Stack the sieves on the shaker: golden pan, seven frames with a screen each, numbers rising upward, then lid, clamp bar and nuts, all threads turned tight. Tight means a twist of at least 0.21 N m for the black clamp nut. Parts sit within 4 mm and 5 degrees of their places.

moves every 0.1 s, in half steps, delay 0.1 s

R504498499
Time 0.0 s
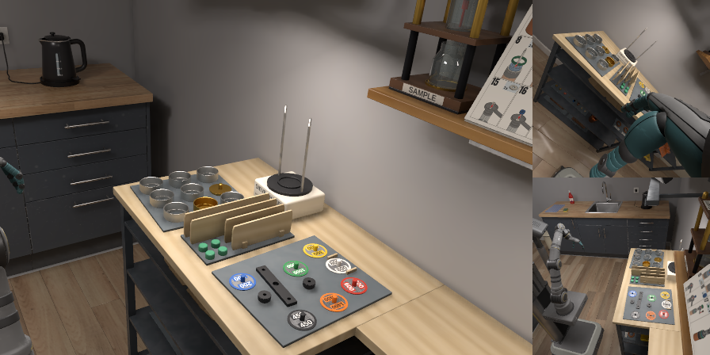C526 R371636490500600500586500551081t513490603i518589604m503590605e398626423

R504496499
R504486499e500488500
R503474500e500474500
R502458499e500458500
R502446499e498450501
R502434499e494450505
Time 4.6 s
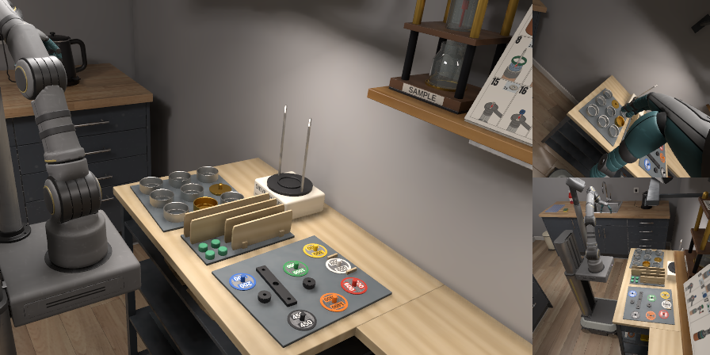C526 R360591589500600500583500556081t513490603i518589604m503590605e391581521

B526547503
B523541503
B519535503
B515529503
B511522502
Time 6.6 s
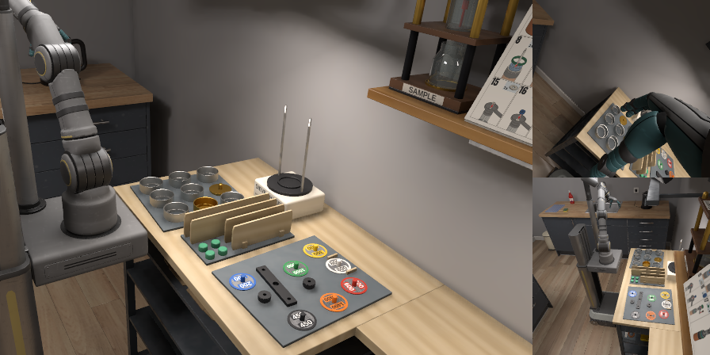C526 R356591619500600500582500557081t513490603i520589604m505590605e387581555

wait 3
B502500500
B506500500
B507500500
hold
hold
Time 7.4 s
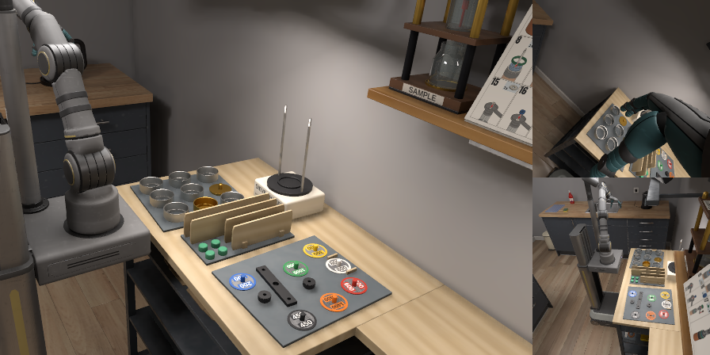C526 R358591621500600500582500557081t513490603i520589604m505590605e388581556

hold
R516506497500498500500
R534518497500496500500
R563536491500490500500
R585552486500486500500
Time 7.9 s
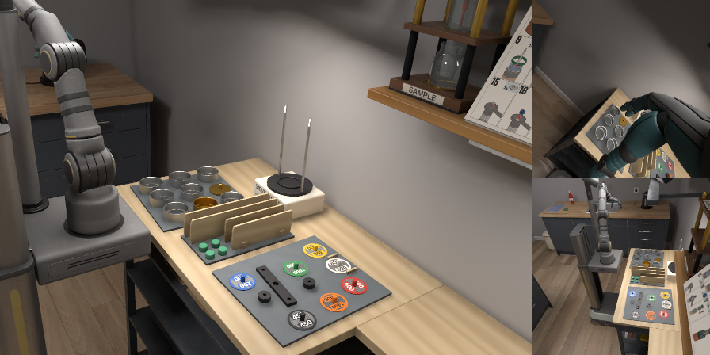C526 R360593620500600500581500558081t513490603i520589604m505590605e391580554

R605566482500484500500
R612572481500482500500
R615576481500482500500
R617578480498482501500
R617578480498482501500
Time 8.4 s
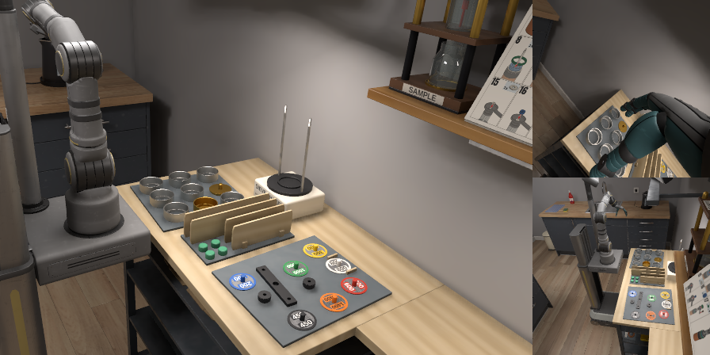C526 R381607617500600500574500568081t513490603i520589604m505590605e407574536

R614580480500482500500
R612580481500482500500e550518426
R612580481500482500500e547522434
R612582481500480500500
R614582483499480498500
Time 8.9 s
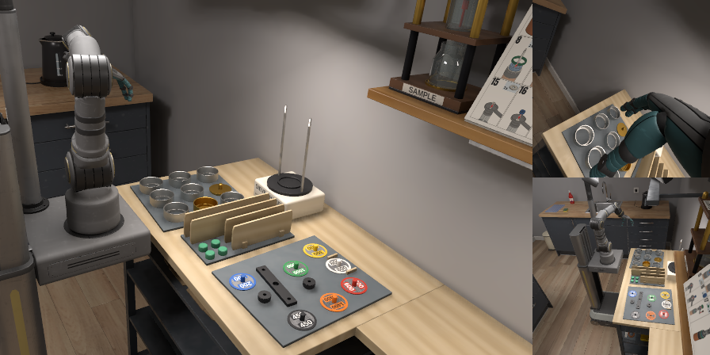C526 R404623613500600500564500577081t513490603i520589604m505590605e418577519

R611582482499482498500
R609582484500482500500
R609584484500482500500e521520466
R609586484500482500500e519516476
R606586483500482500500e515510487
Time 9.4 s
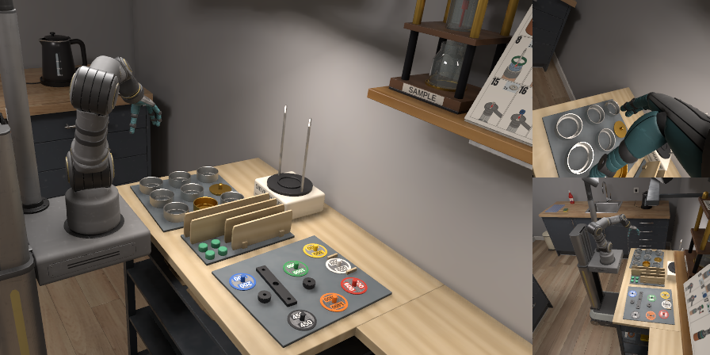C526 R427641609500600500553500585081t513490603i520589604m505590605e423582509

R605588485500482500500e512504498
R604588483502482499500e513500510
R602590482502482499500e520498520
R600592479500484497500e529496528
R598594477499484498500e541502533
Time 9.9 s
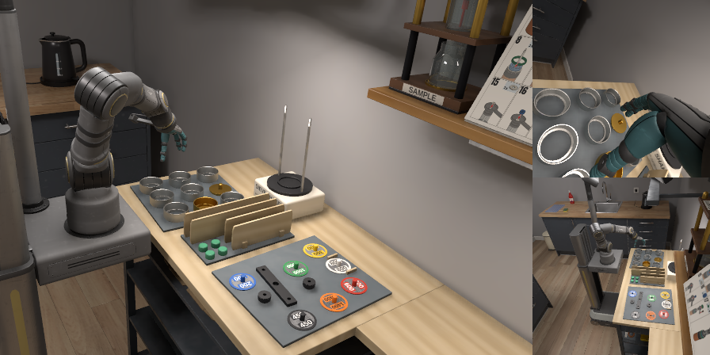C526 R448659606499600500541500591081t513490603i520589604m505590605e427583509

R598596477499484498500e558510532
R598596477500484500500
R593598477502486499500
R583598477500488500500
R558586482499492498500
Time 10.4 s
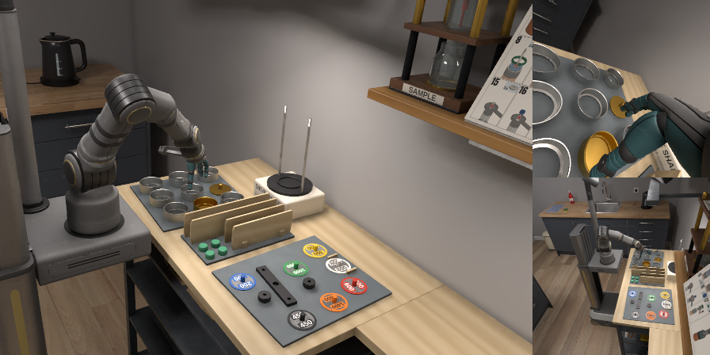C526 R468679601500600501530499595081t513490603i520589604m505590605e440587514

R535566489
R516538494499498498500
hold
R503504497
hold
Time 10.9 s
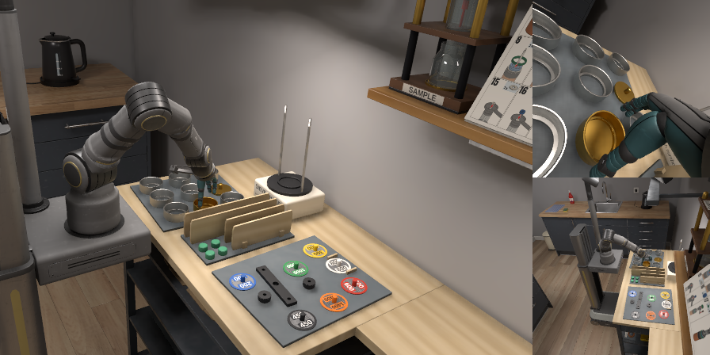C526 R474690600500600500527500596081t513490603i520589604m505590605e449592518

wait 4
R503498500
hold
hold
hold
R497508505
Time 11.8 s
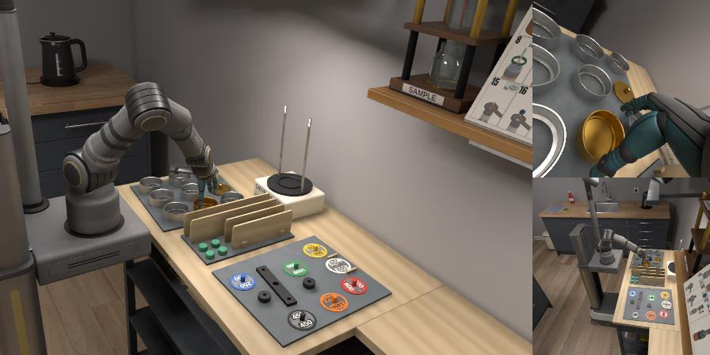C526 R474690599500600500527500596081t513490603i520589604m505590605e449592518

R496516508
R496528508
R498534504
R498534501
R500528500
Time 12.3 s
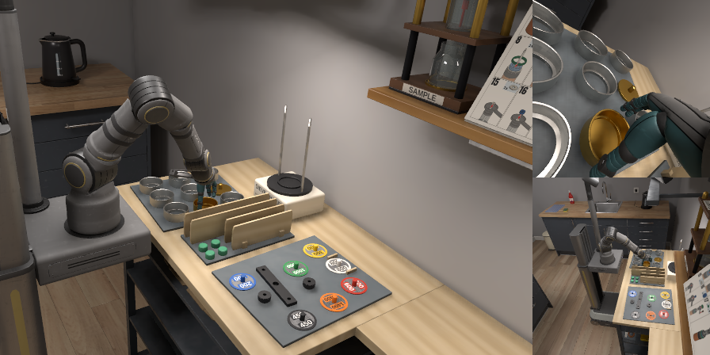C526 R473695601500600500527500596081t513490603i520589604m505590605e449590525

hold
R502508499
hold
hold
hold
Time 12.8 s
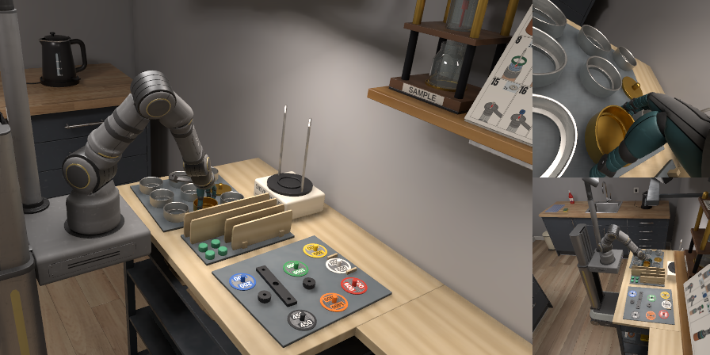C526 R473697601500600500527500596081t513490603i520589604m505590605e449589531

Rt500502501i500495501m500497500
Rt500504501i500492501m500495500
Rt500505501m500495500
Rt500501500i501500500m500495500
Ri500501500m500495500
Rm500495500
Rt500502501i500498500m500499500
Rt500509503i500495501m500497500
R500498500
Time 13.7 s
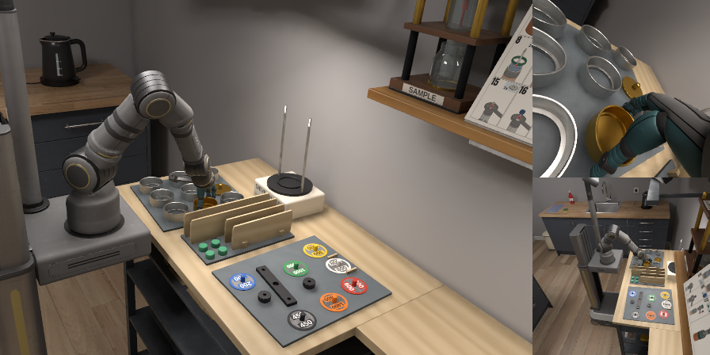C526 R473697601500600500527500596079t513491604i520583605m505582605e449589531

R500484500t500508502i500495501m500496500
R503468500t500508502i500494501m500495500
R515448506500504500500t500508502m500494500
R535436510500510500500t500509502i499493501m500493500
R566434523500520500500t500511502
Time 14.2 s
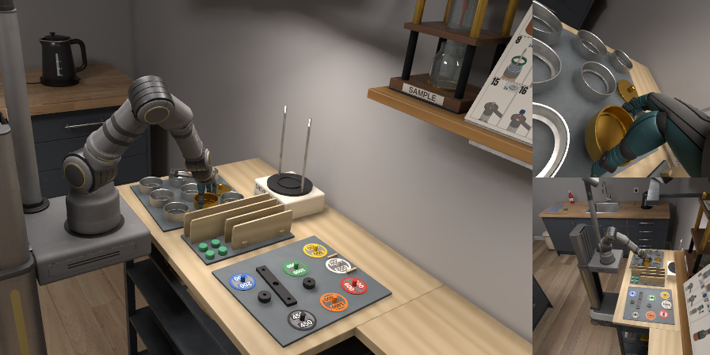C526 R474692601500600500528500596076t513493604i520582605m505581605e449590524

R595440532500530500500t500513502i499493501m500493500
R616450541500536500500
R624456544500538500500t500513502i499492501m500492500e532520538
R628458546502540499500t500514502i499491501m500491500
R628460546502540499500
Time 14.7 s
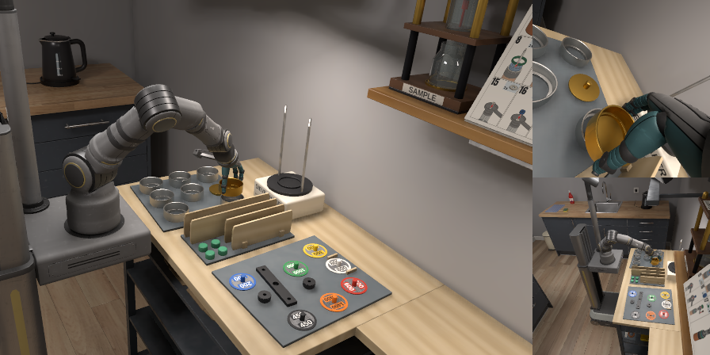C526 R495681608500600499548501588073t513496605i520581605m505581605e453594523

R631462546502540499500t500516502i499490501m500490500
R631464546502540499500
R631466546502540499500t500518502i499489501m500489499
R629468548500538497500
R622476546500536497500e540578576
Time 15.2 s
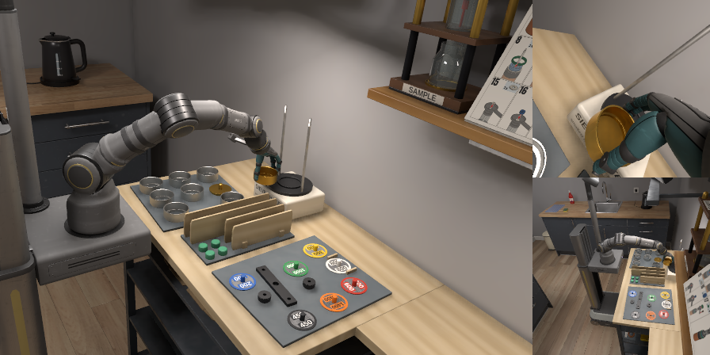C526 R522673617499600500571500570072t512496605i520581605m505580605e461602534

R610488540500534497500e538588576
R580508527499524498500
R547522515499514498500
R521520506
R507510502500502497500
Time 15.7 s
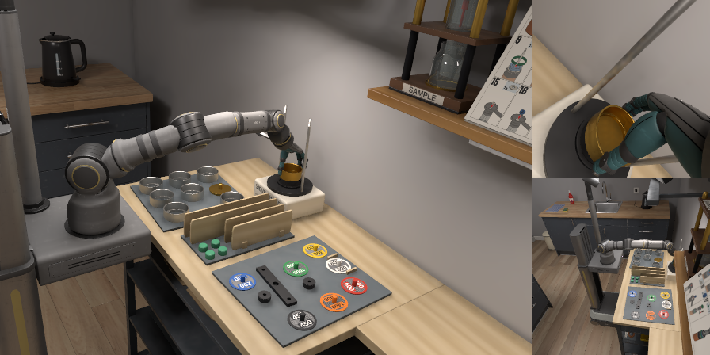C526 R539673624499600500583501556072t512496605i520581605m505580605e468617548

hold
hold
hold
R499502498
R499508498
R499514498
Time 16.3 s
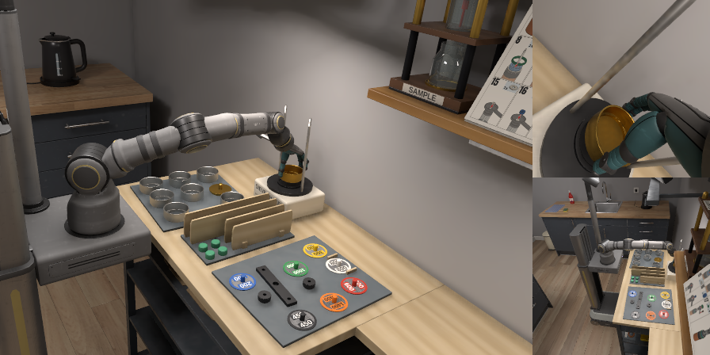C526 R540674624500600500583500556072t512496605i520581605m505580605e468618549

R499520498
R500518500
R502514499
R502508499
hold
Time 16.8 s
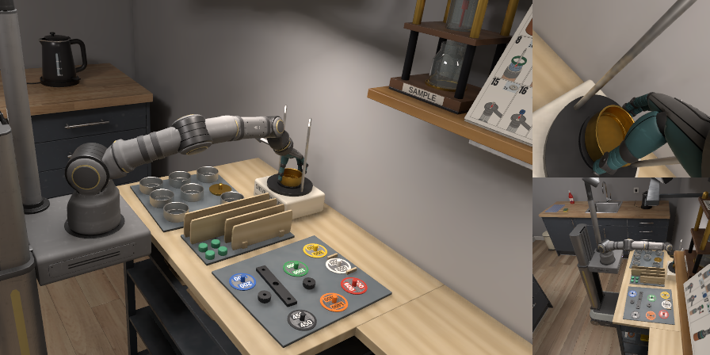C526 R540678624500600500583500556072t512496605i520581605m505580605e468619549

hold
hold
Rt500508502i500494501m500495500
R500498500t500501500i500499500m500499500
Rt501500500i500501500m500501500
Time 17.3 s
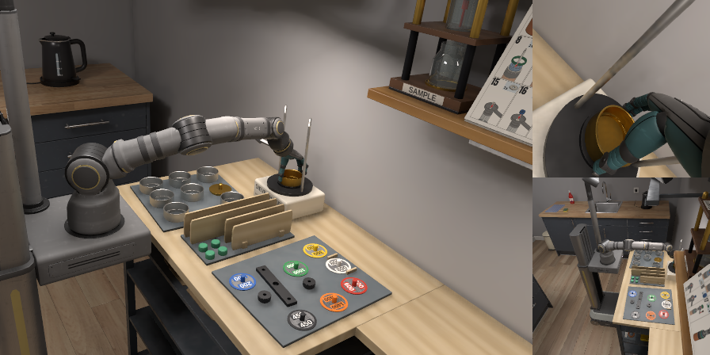C526 R540678624500600500583500556073t512495605i520581605m505580605e469619549

Rt500501500i500502500m500502500
Rt500499500i500502500m500502500
R499496498i500503500m500503500
R499484498t500497499i500504500m500507500
R499470498t501497499i500504499
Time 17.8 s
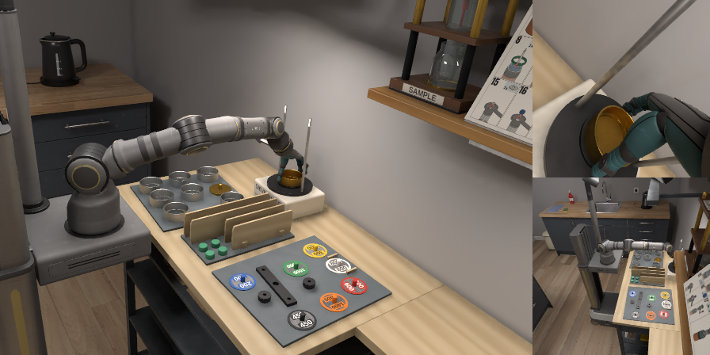C526 R540678624500600500583500556080t512492604i520585605m505584605e469619549

R495456497500502500500i500503499
R486448493500506500500
R459448485500512500500
R430454476500520500500e473426455
R403462466500528500500
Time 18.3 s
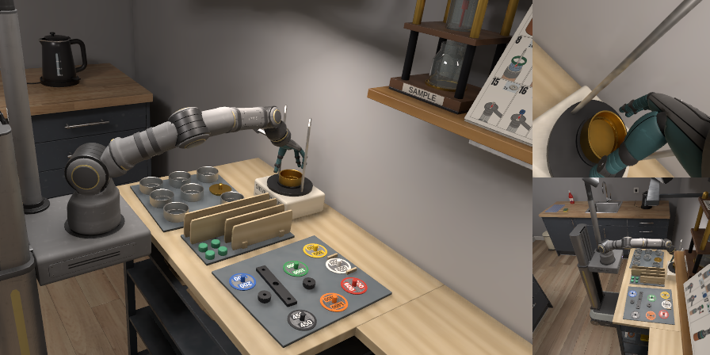C526 R536669623500600500585500552081t513489603i520586605m505589605e467613547

R388470461501532502500
R380476457501534502500
R379478456500534500500
R378480454498534501500
R379480456498534501500
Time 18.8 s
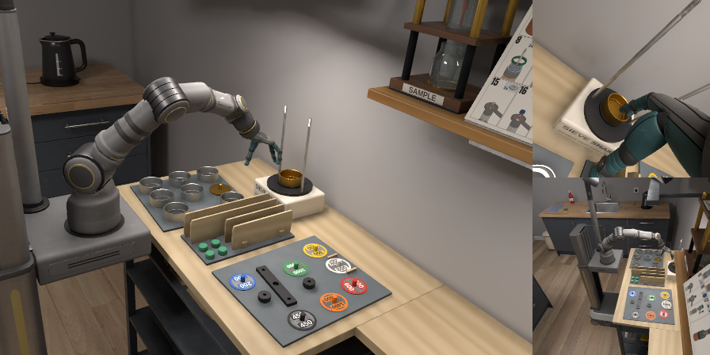C526 R513663615501600501595499532081t513489603i520586605m505589605e455594538

R381482459500534503500
R390482460500532503500
R412486467498526501500
R437490475498520501500e431470508
R466496487
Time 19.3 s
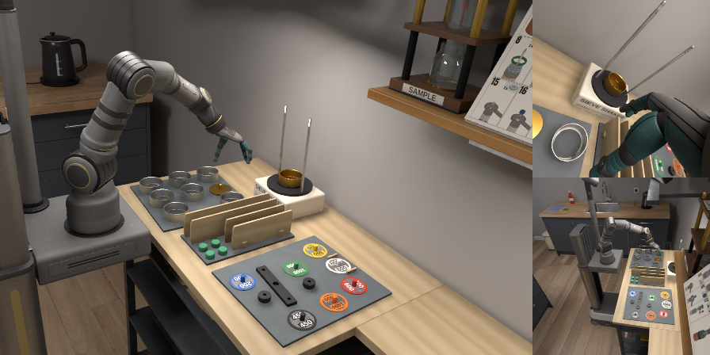C526 R490659607501600501599499510081t513489603i520586605m505589605e435580537

R485498494
hold
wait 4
R500498500
R494494500503502500500
R487490500506506500500e488496492
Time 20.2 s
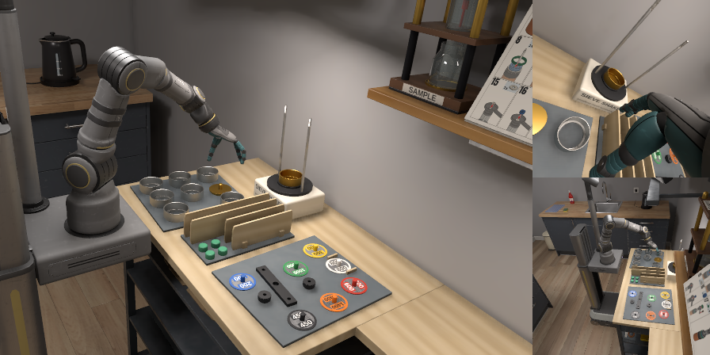C526 R487659606500600500600500507081t513489603i520587605m505589605e430578538

R480486501510508499500e484496490
R474482501512510498500e480494488
R469482500512512498500e473492489
R463484500512514498500e467492492
R456490498510516497500e462492495
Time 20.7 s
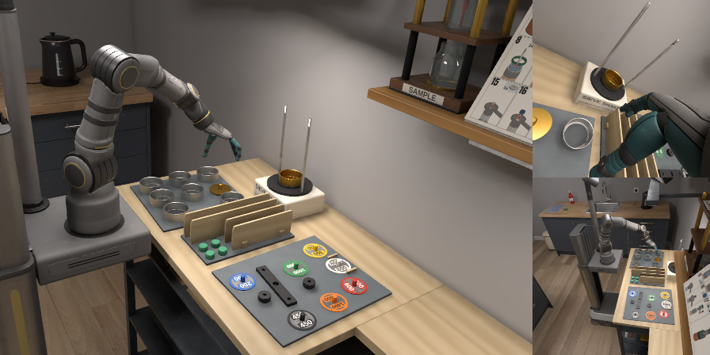C526 R483656607501600506600499501081t513489603i520587605m505589605e426577536

R454498495509518498500e459492501
R451508492506520498500e458492506
R450520487504520499500e458494512
R449532483502522499500e459494519
R449546477498522501500e464496525
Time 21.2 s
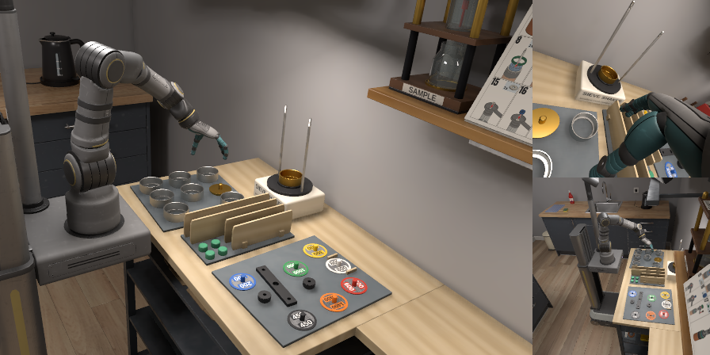C526 R473656606505599512599497488081t513489603i520587605m505589605e418575536

R450556472494522502500e469498531
R453562466493522504500
R455566462491522505500
R456566461491520505500
R459562458492520506500e495504531
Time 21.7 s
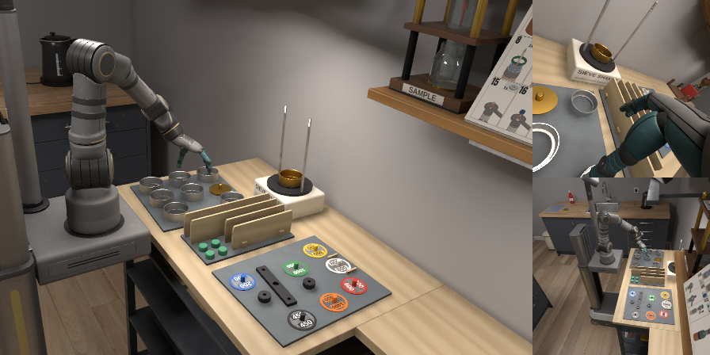C526 R463667600505600508596497472081t513489603i520588605m505589605e412575542

R462558459492518506500e501504526
R466550460492518506500e507504523
R470544465492514506500e508504519
R475532474495510507500
R483522480497508505500
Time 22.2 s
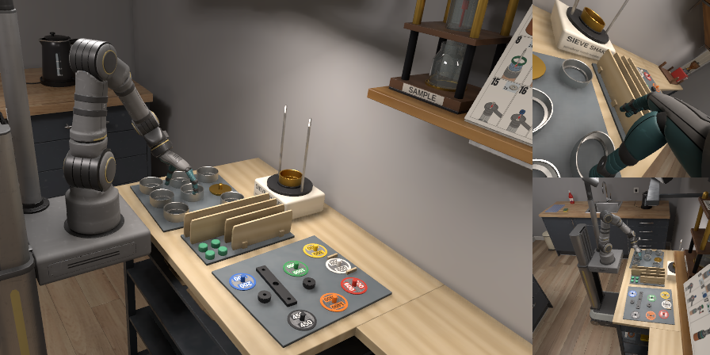C526 R455679592503600502592498460081t513489603i520588605m505589605e411576548

R491514489
hold
hold
hold
hold
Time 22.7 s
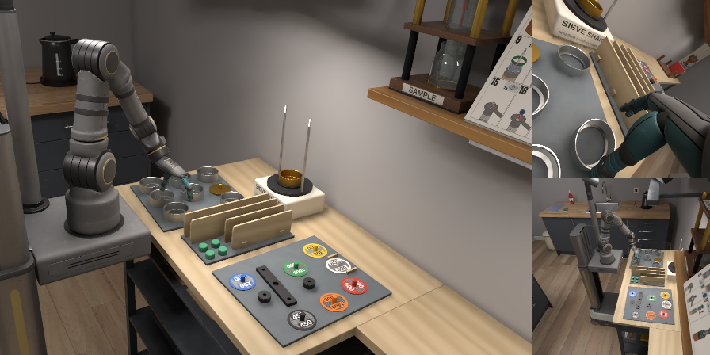C526 R452682589500600500590500457081t513489603i520588605m505589605e412576549

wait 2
R502514499498500501500
R503528497
R503540497
R503540497
R502530499
hold
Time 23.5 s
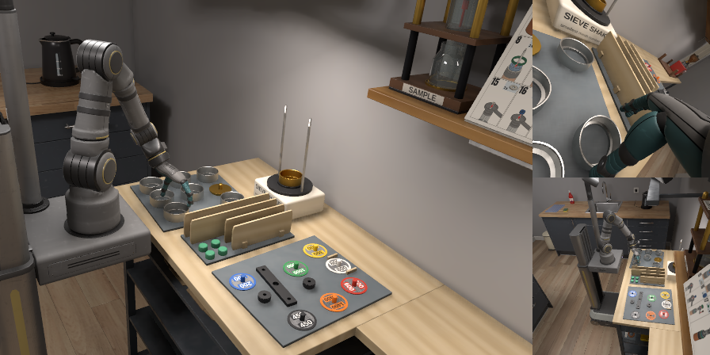C526 R452688589500600500590500457081t513489603i520588605m505589605e413577554

hold
hold
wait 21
R502514499
R500528497
R500540497
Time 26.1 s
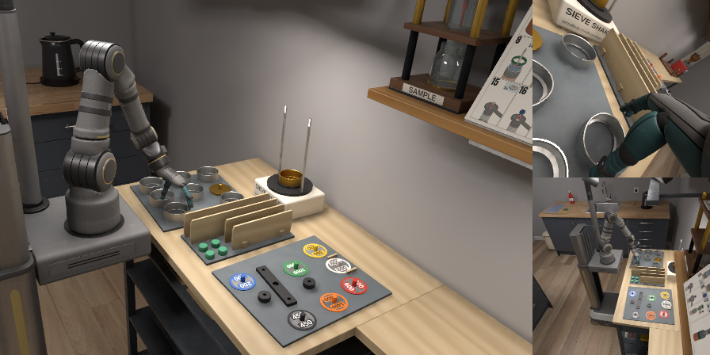C526 R452690589500600500590500457081t513489603i520588605m505589605e414578557

R502542499
R500530500
hold
hold
hold
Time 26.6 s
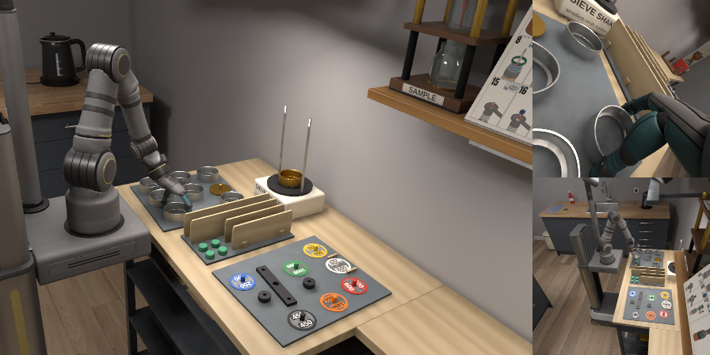C526 R452697589500600499590500457081t513489603i520588605m505589605e415581563

R502500499
Rt500509501i500499500m500496500
Rt500510501m500495500
Rt500509501m500495500
Rt500501501i500501500m500495500
Rm500495500
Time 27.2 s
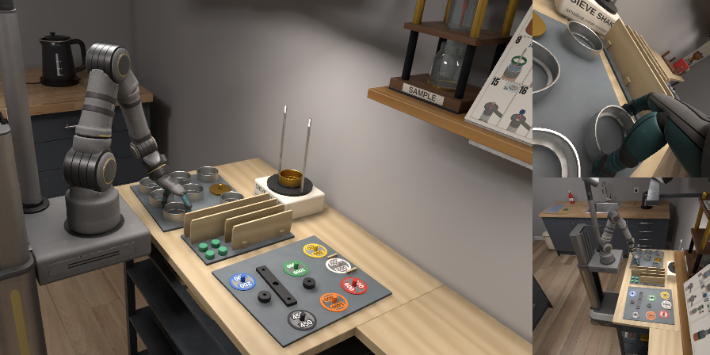C526 R452697589500600500590500457078t513495604i520587605m505584605e415581563

Rm501495500
Rm501499500
Rt500508501i500497501m500498500
Rt500517502i500493502m500494500
Rt500524502i499489503m500489500
R503496500
R503482500t501521501i499489502m500488499
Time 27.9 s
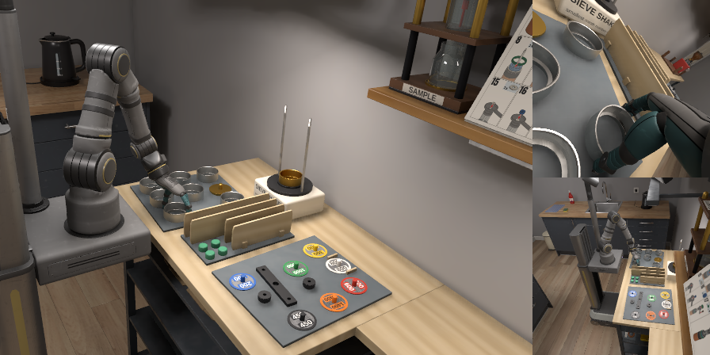C526 R452697589500600500590500457074t513497605i520586605m505581605e415581563

R507464502500498500500
R518448506500494500500i499491502
R537440513500486500500
R570442527501476502500
R600448538500468500500
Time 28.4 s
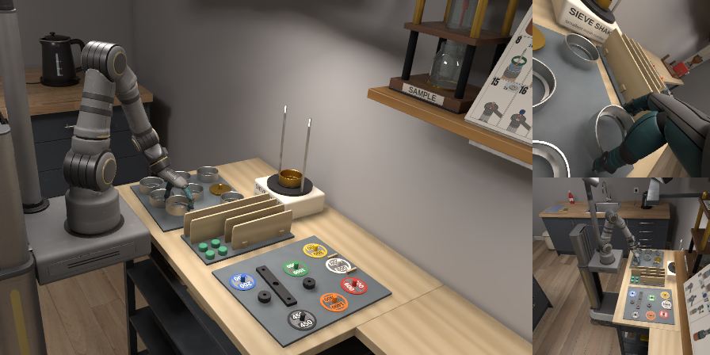C526 R454690590500600500592500460073t513498605i520585606m505581605e414578557

R621454547500462500500
R628458549500458500500
R629460551500456500500
R632462551502456499500
R630462552502456499500
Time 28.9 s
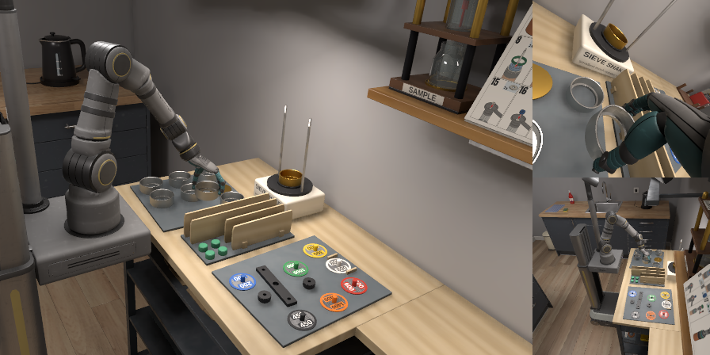C526 R477681599499600499599501485073t513498605i520585606m505581605e418578555

R632462551502456499500
R630462552502456499500
R630462552502456499500
R630462552502456499500
R630464552502456499500
